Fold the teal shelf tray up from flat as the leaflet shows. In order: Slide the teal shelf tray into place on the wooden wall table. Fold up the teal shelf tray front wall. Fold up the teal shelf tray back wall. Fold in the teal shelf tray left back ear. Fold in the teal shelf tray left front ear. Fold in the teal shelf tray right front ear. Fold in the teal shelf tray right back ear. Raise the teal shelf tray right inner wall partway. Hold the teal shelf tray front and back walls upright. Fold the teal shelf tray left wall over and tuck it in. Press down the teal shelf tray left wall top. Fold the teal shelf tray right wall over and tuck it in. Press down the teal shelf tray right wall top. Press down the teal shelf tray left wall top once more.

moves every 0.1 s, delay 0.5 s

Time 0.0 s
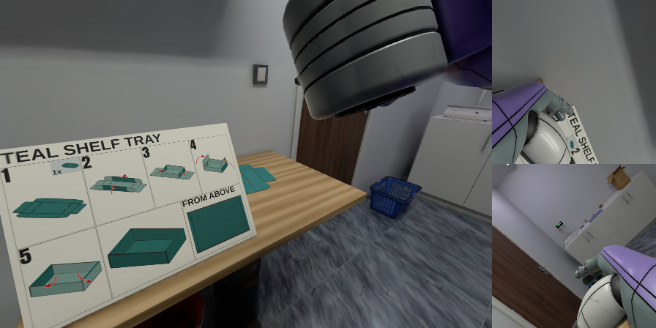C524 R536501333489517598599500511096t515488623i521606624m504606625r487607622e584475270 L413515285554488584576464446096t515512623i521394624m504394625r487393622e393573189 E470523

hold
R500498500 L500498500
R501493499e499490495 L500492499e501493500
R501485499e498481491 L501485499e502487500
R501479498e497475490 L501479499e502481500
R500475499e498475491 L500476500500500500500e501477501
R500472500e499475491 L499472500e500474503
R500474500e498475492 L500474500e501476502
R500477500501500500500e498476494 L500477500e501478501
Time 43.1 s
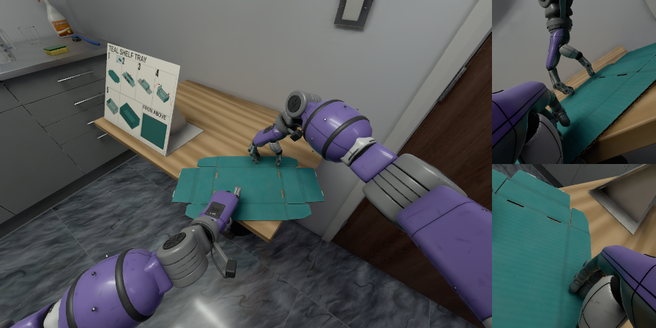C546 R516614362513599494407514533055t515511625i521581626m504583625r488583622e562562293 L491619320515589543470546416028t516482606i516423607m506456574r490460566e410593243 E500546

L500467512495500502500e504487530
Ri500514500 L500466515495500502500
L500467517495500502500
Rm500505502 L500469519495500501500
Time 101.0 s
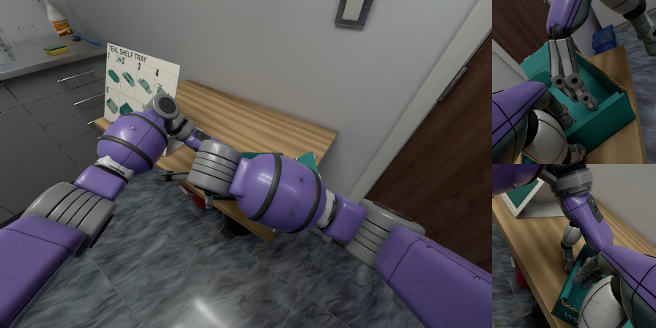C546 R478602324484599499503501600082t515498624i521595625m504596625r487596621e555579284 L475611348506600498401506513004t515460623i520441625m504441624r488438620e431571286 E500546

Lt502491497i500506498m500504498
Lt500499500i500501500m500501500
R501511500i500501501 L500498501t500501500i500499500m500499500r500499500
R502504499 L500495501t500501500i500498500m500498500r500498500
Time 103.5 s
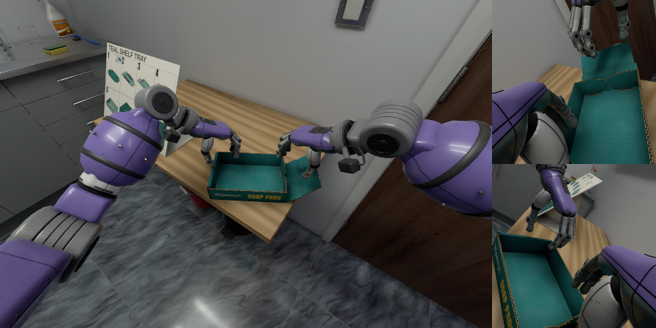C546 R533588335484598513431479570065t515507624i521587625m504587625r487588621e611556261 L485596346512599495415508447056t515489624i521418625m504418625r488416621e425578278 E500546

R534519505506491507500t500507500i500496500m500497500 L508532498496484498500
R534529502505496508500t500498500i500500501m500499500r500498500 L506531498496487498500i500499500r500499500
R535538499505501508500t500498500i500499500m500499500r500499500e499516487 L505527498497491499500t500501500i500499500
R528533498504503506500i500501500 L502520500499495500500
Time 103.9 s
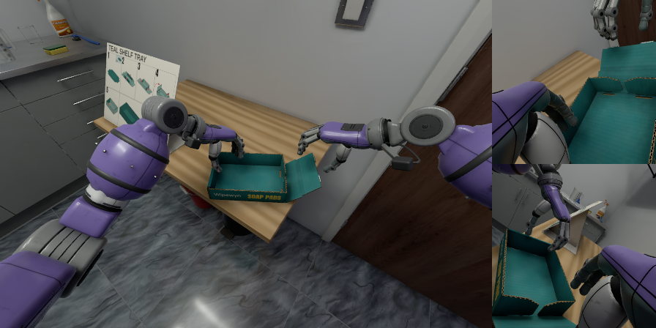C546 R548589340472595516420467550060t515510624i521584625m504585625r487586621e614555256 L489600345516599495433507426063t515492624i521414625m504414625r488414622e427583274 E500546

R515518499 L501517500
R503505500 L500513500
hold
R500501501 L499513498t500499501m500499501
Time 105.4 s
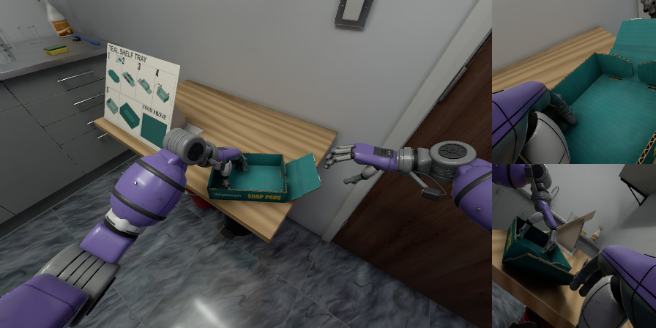C546 R566604341458588524423452542058t515510624i521583626m504583625r487584621e613563251 L492615345519598493451503413066t515494624i521413625m504413625r488412621e431590269 E500546

R480517500t501516498i500492499m500495499r500497500 Lt500489500i500507500m500503500
R476513501501499503500t500502500i500499500m500499500
R479502502504498509500i500501500m500499500 Lt500492500i500501500m500502500
R480494502507497513500i500502500 Lt500494500i500498500
R480491503508497515500t500496500i500501500m500501500r500501500 Lt500495500i500496500m499501500
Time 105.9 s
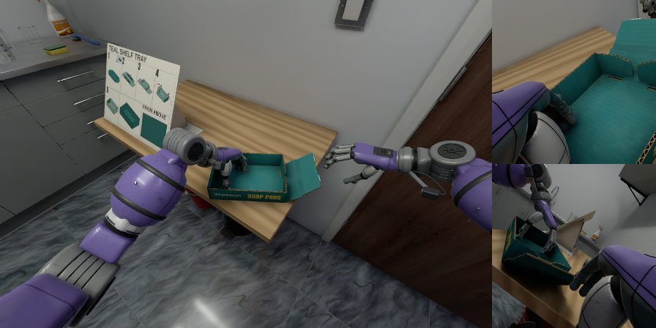C546 R565604341458588524423452542056t515511625i521582626m504582625r488583621e613564251 L492615345519598493451503413066t515494625i521413625m504413625r488412621e431590269 E500546

R479491503507497515500 Lt499496500
R479493504506497513500t500498500i500502500m500502500 Lt499497500i500497500
R476495504505496510500m500502500r500501500e486512508 Lt499498500
R474497504503495508500
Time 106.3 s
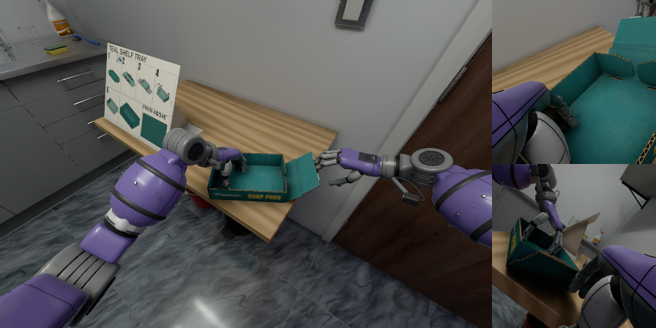C546 R556608341451584525426445538049t515516624i521580625m504580625r488581621e609570252 L492615345519598493451503413063t516493625i521419625m505413625r488412621e431590269 E500546

R472498505502494505500
R472500506501493502500t500501500i500499500m500498500r500498500 Lt500498500i500499500
R473501506500492499500t500505500i500498500m500499500
R476503505498492495500t500510499i500495500m500497500r500497500 Lm500500501
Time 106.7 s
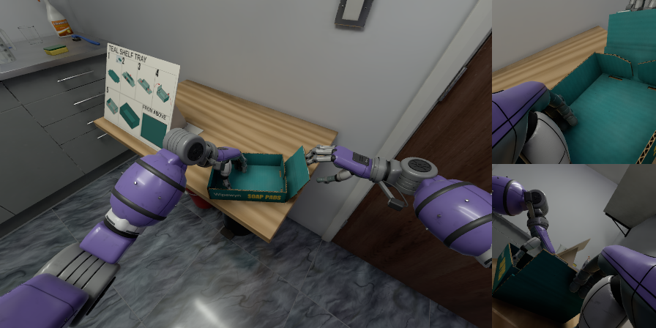C546 R546603342434569530437428529053t515513624i521581625m504581625r487582621e603578253 L492615345519598493451503413065t515494624i521415625m504413625r488412621e431590269 E500546

R480504505497492491500t501518497i500492499m500495499 Lt500498501
R484505504496492487500t500499500i501502501m500498500r500498500
R488506504496493484500m500499500 L500513498
R492506504496493482500t499493501m500499500r500497500
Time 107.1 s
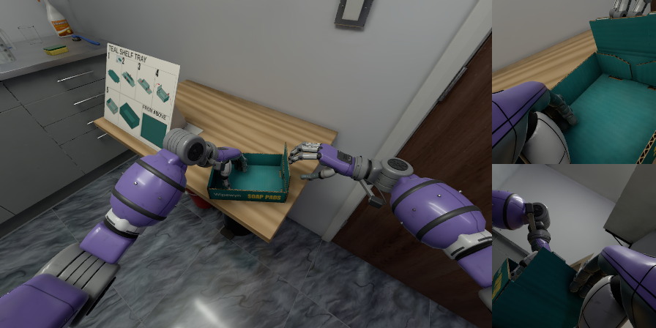C546 R535602344428564526439423521052t515513624i521579625m504581625r487581621e596580260 L492615345519598493451503413066t515495624i521414625m504413625r488412621e431590269 E500546

R494506504497494482500m500498500r500498500e500480519 Lt499499500
R496506504497495482500t500502500i500498500r500498500
R497506503497495482500t500503500m500500501r500497500
R497507503498494483500t501507499i500495499m500499500r500495500
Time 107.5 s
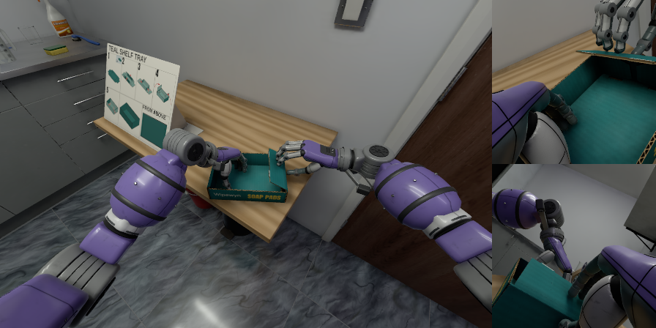C546 R528603345435574515428433516038t515522624i521573625m504578625r488579621e593576268 L492615346519598493451503413066t516495624i521413625m505413625r488412621e431590269 E500546

R498508503498494484500
R500507503498494485500
R501506503499494487500t500503500i500496500m500498500r500497500
R502507502500494489500r500498500
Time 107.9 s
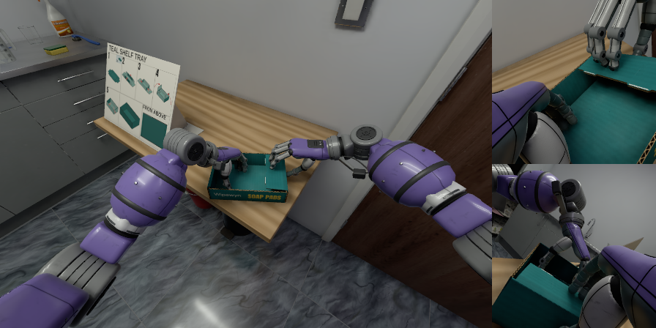C546 R526606346455589506412454512042t515519624i521576626m504576625r488576622e593568276 L492615346519598493451503413066t516495624i521413625m505414625r488412621e431590269 E500546

R503506502500494492500
R504506502500494494500
R503505502500496496500
hold
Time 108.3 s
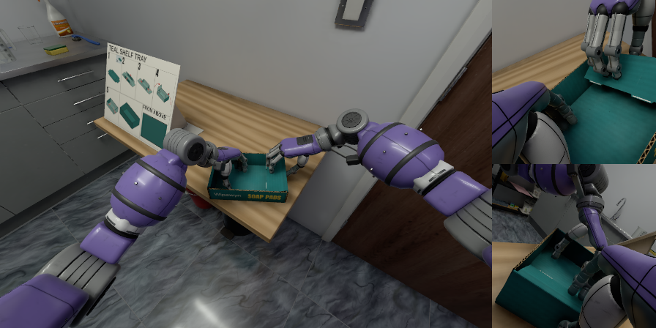C546 R526608346476597501403475504035t516525623i521574625m504576625r488572621e589563282 L492615346519598493451504413066t516495624i521413625m505414625r488412621e431590269 E500546

hold
hold
hold
hold
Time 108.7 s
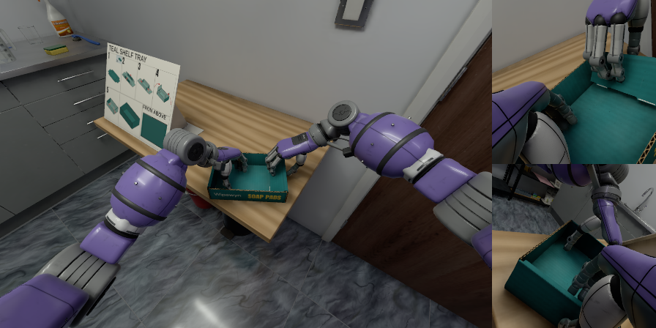C546 R527610347486599500401486496032t516527623i521573625m504574625r488570621e586561285 L492615346519598493451504413066t516495624i521413625m505414625r488412621e431590269 E500546

hold
hold
hold
hold
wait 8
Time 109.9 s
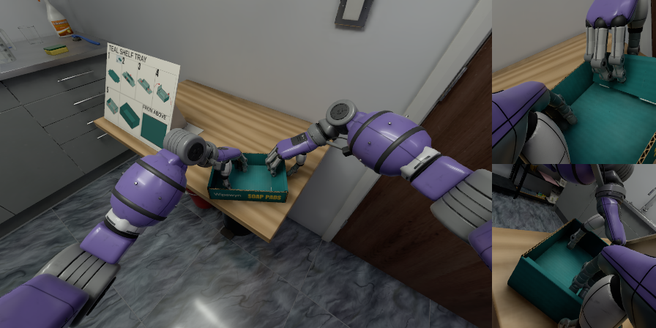C546 R528610347487599500401487495032t516527623i521573625m504574625r488570621e586561285 L492615346519598493451504413066t516495624i521413625m505414625r488412621e431590269 E500546

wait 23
Rt500502500i500495499m500498500r500498500
hold
Rm500498500r500498500
Rt500502500i500495500m500498500r500498500
hold
Rt500502500i499494500r500498500
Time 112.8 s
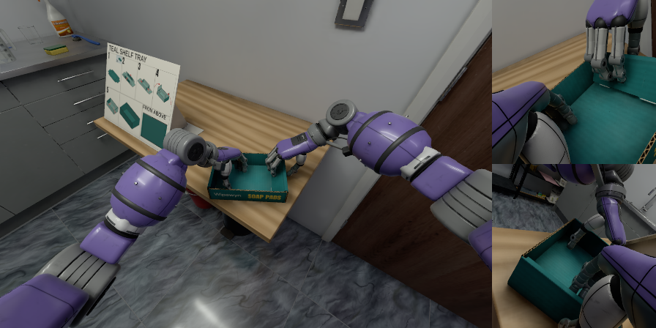C546 R528610347487599500401487495032t516527623i521573625m504574625r488570621e586561285 L492615346519598493451504413066t516495624i521413625m505414625r488412621e431590269 E500546

Rt500502500m500498500r500498500
R501501501i500494499r500498500
Rr500498500
Rt499502500i500494499m500498500r500497500
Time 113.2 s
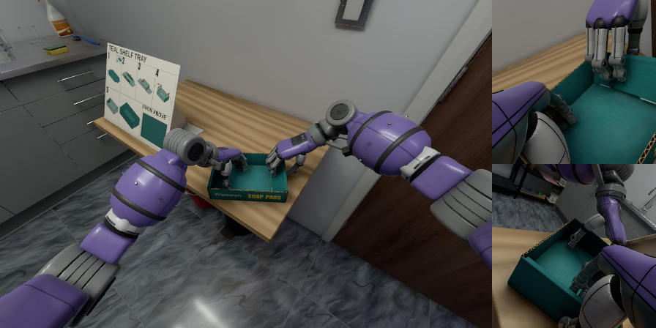C546 R528610347487599500401487495027t516529623i521571625m504571625r488568622e586561285 L492615346519598493451504413066t516495624i521413625m505414625r488412621e431590269 E500546

Ri500494499m500498500
Rm500498500
Rt500503499i500493499m500498500
R501501501t500504499i499492499m500497500r500498499
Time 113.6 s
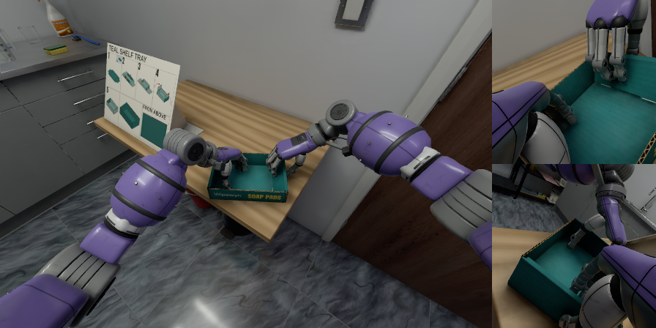C546 R527610346487599500401487495023t516531623i521570626m504570625r488566622e586561285 L492615346519598493451504413066t516495624i521413625m505414625r488412621e431590269 E500546

Rt500505498
Rt501507498i500492498m500497499r500498499
R502501501t501508498i500491498m500497499
Rt501508498
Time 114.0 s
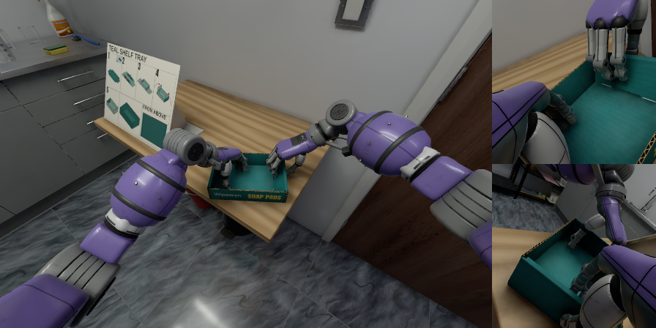C546 R527610346487599500401487495021t515532623i521568625m504568625r487564622e586561285 L492615346519598493451504413066t516495624i521413625m505414625r488412621e431590269 E500546

Rt501509497i499490497m500497499
R502501501t501510497i499488497m500496499
Rt501511497
Rt501512496i500487496r500498500
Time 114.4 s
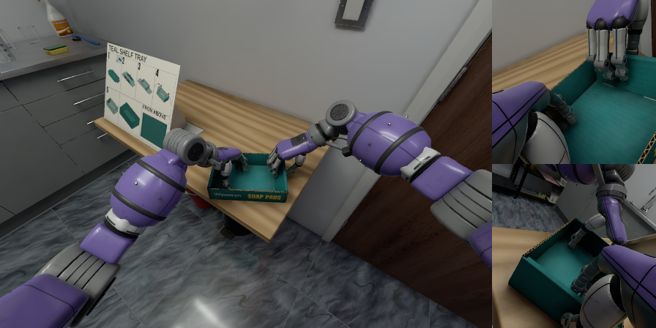C546 R528611346487599500401487495016t515534623i521566626m504566625r487563621e586561284 L492615346519598493451504413066t516495624i521413625m505414625r488412621e431590269 E500546

Rt501513496m500495499
R502501502t502514495i500485495m500494498
Rt502516494r500497499
Rt502516494i499484495
Rt502517493m501494498
Rt502518493i499483495r501497499
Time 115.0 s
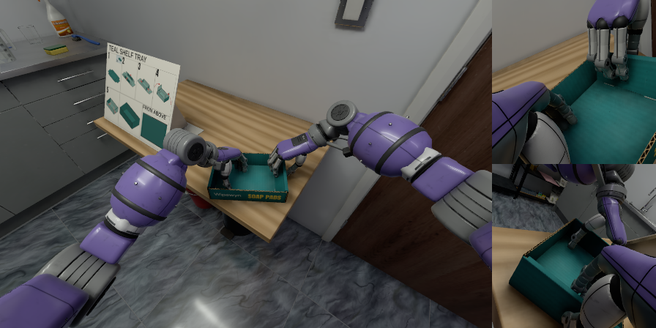C546 R528611346487599500401487495015t515536623i521566626m504565625r487563621e586561284 L492615346519598493451504413066t516495624i521413625m505414625r488412621e431590269 E500546

Rt502519492m500493497
Rt502520492i500482494
hold
Rt502522491i499481493m501493497
R502501501t502523490i498480493m501492497r500496499
Rt502524489
hold
R502500501t503526488i500479492m500491497
R502498502
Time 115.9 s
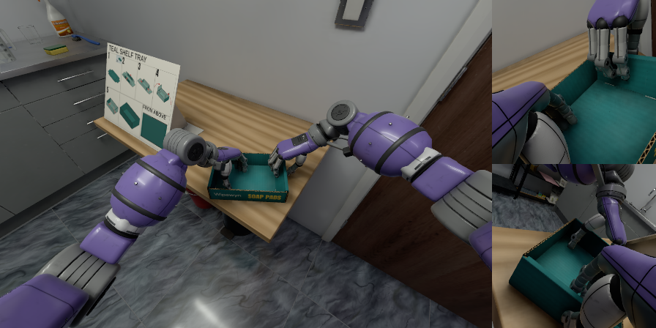C546 R528611346487599500401487495013t515536623i520565626m504564625r488562621e586561284 L492615346519598493451504413066t516495624i521413625m505414625r488412621e431590269 E500546

Rt503527487i500477491r501495498
Rt504528486m501490496
Rt504530485i499475490m501489495
R501498501t504531485i498474490
Rt503532484m500488496
Rt504533482i499473489m500488495
hold
R502497502
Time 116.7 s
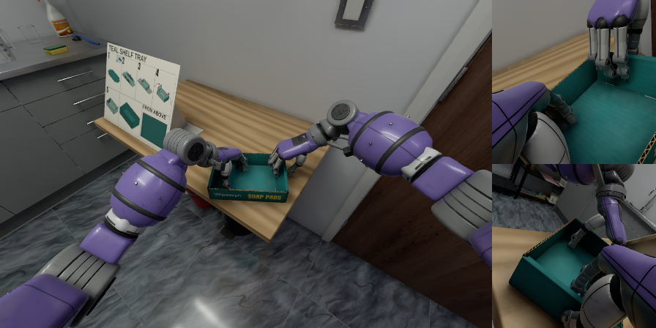C546 R528610346487599500401487495013t516537623i522565626m504564625r488562621e586561284 L492615345519598493451504413066t516495624i521413625m505414625r488412621e431590269 E500546

R502497500t500536481i492475489m500491496
R502497500
R501497501
hold
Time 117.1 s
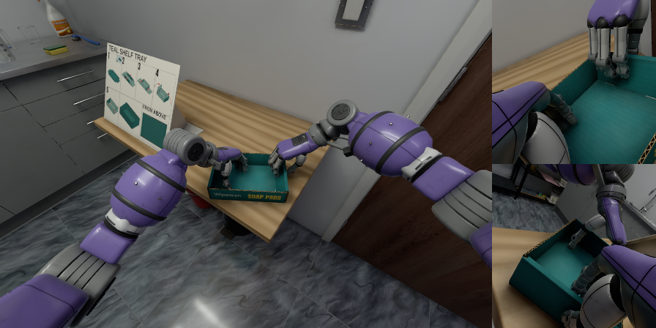C546 R528610346487599500401487495012t520536623i528563626m504561624r488560620e586561284 L492615345519598493451504413067t516495624i521413625m505414625r488412621e431590269 E500546

hold
R500495502t499535481i495473489
R500494502
hold
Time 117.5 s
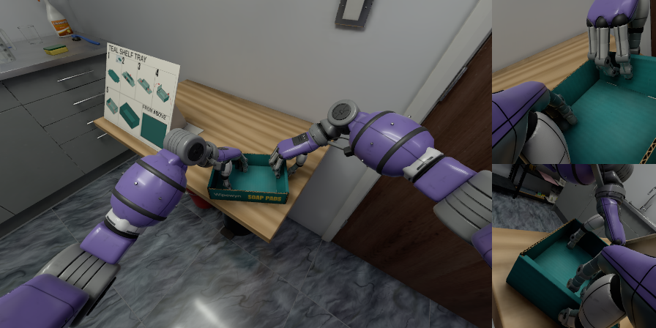C546 R528610346487599500401487495011t519536623i525564626m503561624r488559620e586561284 L492615345520598493450504413067t516496624i521413625m505414625r488412621e431590269 E500546

Ri504476490
hold
hold
R499498502500502501500t500519493i504487496m501495499r500499500
R498499502500503502500t499500500i499500500m500499500r500499500
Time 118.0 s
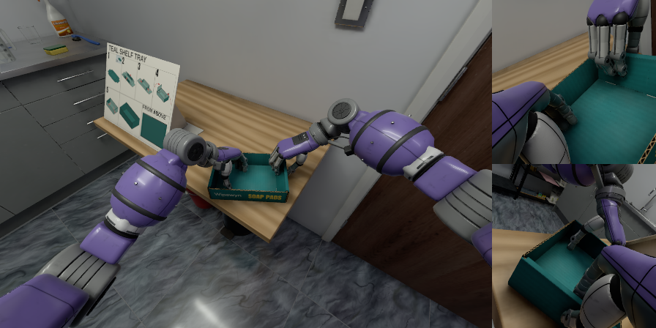C546 R528609346487599499401487495011t516536623i515562625m503562624r488560620e586561284 L492615346520598493451504413067t516495624i521413625m505413625r488412621e431590269 E500546

R497500502500504503500t500499500i499501500m500501500r500501500
R496500501500504504500t500502499i498500499m500500499r500500499
R497500501500505506500t500503499i499500500m500500499r500501500
R497499501500505508500i499501500m500501500r500501500
R498497500500505510500t500498498i500507500m500507500r500507500e509505491
R498496499501505513500t500500498i502503500m500504500r500507500
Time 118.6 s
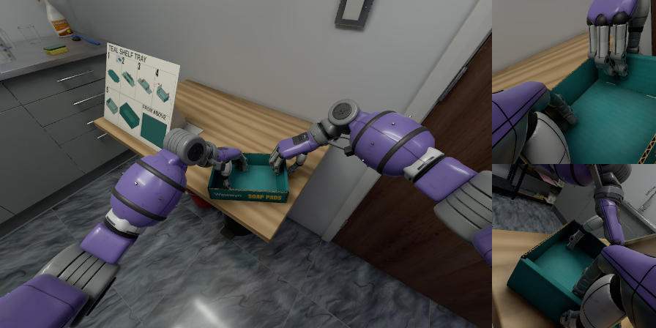C546 R528609346485599500401485497014t516533624i516563625m503562625r488560621e587561283 L492615345519598493451504413067t516495624i521413625m505413625r488412621e431590269 E500546

R500495499501506515500t500496499i502507500m501508501r500511501
R501496499501506515500t500493499i503509500m501511501r500511501
R500498499501503509500t500493500i503509500m501512501r500507501
R500501500500501503500t501495499i504504500m501509500
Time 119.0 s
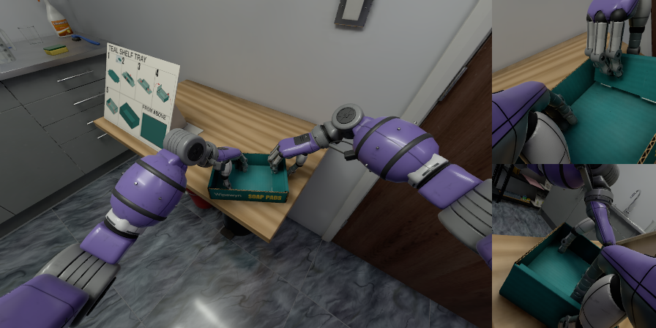C546 R526609346476597501403476504022t515527625i515565625m503564624r488562621e589564281 L492615346519598493451504413067t516495624i521413625m505413625r488412621e431590269 E500546

Rt501498500i502500500m500503500
Rt501500500i501500500m500498500
R500501501500500500500t501506501i500498500m500498500r500498500
Rt501510500i500496500
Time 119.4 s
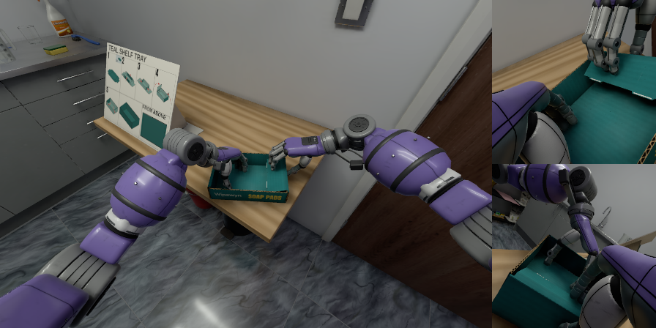C546 R526606346457590506411457511042t514518624i518575625m504576625r488575621e593568275 L492615345520598493451504413066t516495624i521413625m505413625r488412621e431590269 E500546

R500502501500499497500
R499504502499497492500t500508499i500496499m500498499r500498500
R498504503498496488500t500507499i500496499r500497500
R498505503498496487500m500498500
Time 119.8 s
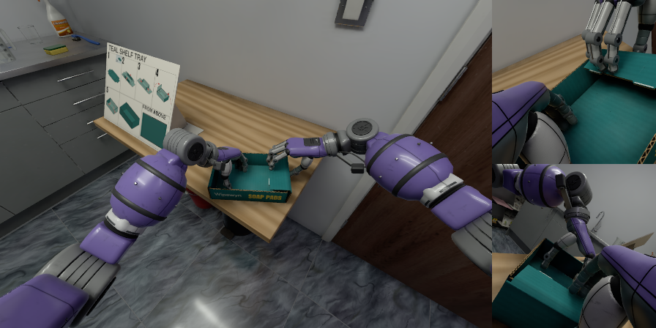C546 R526606346456590506411456511049t515515624i521577625m504580625r488576622e593568275 L492615345520598493451504413066t516495624i521413625m505413625r488412621e431590269 E500546

R498504503499496489500i500496500
R499503502m500498501
Rt499505500i500496500m500498500r499499500
Rt499506499i500496499m500498499r499498500
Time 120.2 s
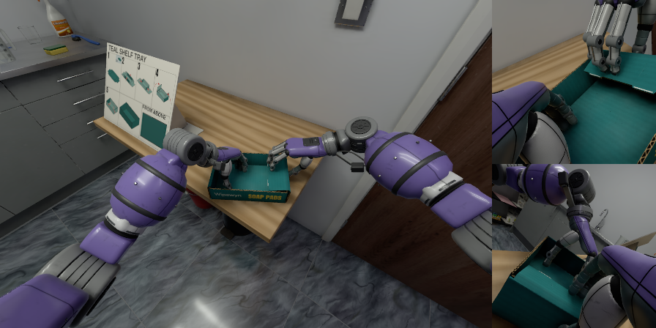C546 R526607346463593504408463509040t515521624i520574625m504578625r488574622e591566278 L492615345519598493451504413066t516495624i521413625m505413625r488412621e431590269 E500546

Rt499507499i500495499m500498499r500498500
Rt499508499i500494499m500498500r500498500
Rt499509498i500494499m500498500
Rt499510498i500494499m500497500r500499500
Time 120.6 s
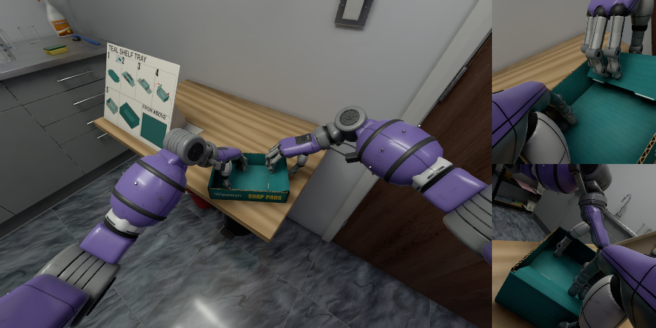C546 R526608346474597501403474505036t516523624i520572625m504576625r488572622e590563280 L492615345519598493451504413066t516495624i521413625m505413625r488412621e431590269 E500546

Rt499511498i500493499m500497500r500498500
R499502502500499498500t499512498i500493499m500497500
R499503502500497495500t500513497i500492499m500497500r500498500
R499504502500496494500t500514496i500491498m500497499r500498500
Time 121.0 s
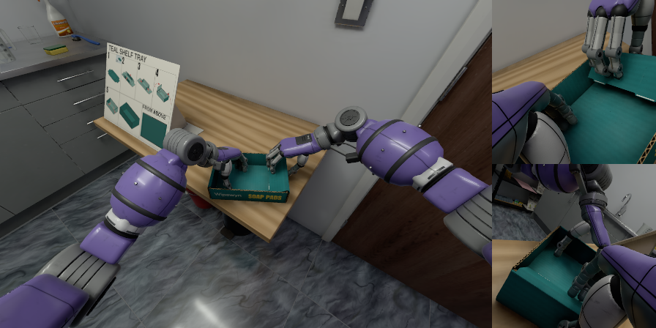C546 R526608346474597502404474506031t516526624i521569625m504574625r487569622e590564280 L492615345519598493451504413066t516495624i521413625m505413625r488412621e431590269 E500546

R499505502500496494500t499515496i500491498m500496499r500497500
Rt499515496i500490497
R498502502t498511497i500492498
Rt498507499i500496499m500501501
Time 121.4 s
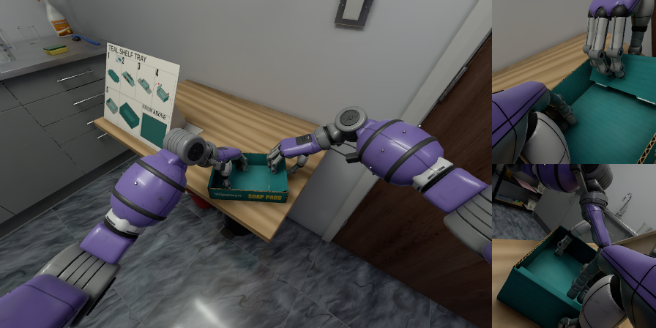C546 R526608346477597501403477505025t516529624i521567625m504570625r487567622e589563281 L492615346519598493451504413066t516495624i521413625m505413625r488412621e431590269 E500546

Rt497503500i500499500m500502501
Rt497502500i500498500
R498503502499498499500t497506498i499496499
R500503502499497498500t498510497i499494498m500499500
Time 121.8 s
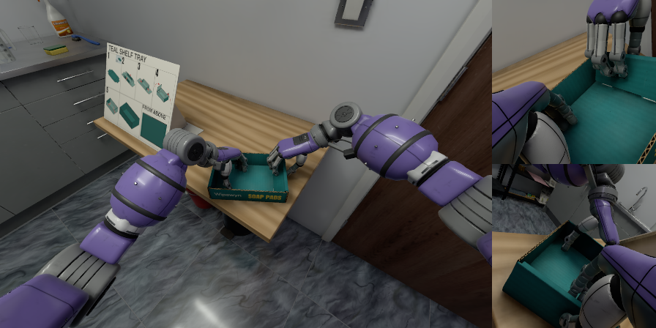C546 R527609346483599501401483501017t517533623i521563625m504566624r487564622e588562283 L492615346519598493451504413066t516495624i521413625m505413625r488412621e431590269 E500546

R501503502500497497500t499519493i499489496m500496499
R500502502500496497500t500522491i500487495m500495498
R499501502t500522491i500485495m500494498r500499500
Rt500522492i500483495r500498500
